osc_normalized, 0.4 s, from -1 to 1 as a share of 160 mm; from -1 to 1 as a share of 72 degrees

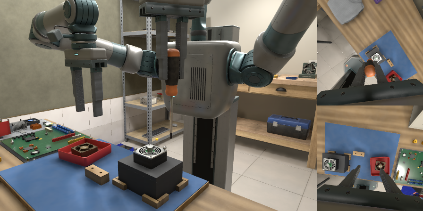R 531 -109 183, 0 1 -100, -10 -99 -1, 74. L 505 142 294, 0 1 -100, 84 -55 0, 29. Base. Camera 941 401 340, -81 -54 -23, -56 83 0

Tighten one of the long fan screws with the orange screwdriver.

[0.005, -0.002, 0.001, 0.000, 0.000, 0.000, -0.16, -0.015, -0.071, -0.106, -0.001, -0.001, 0.004, 1.00, 0.000, 0.000, 0.000]
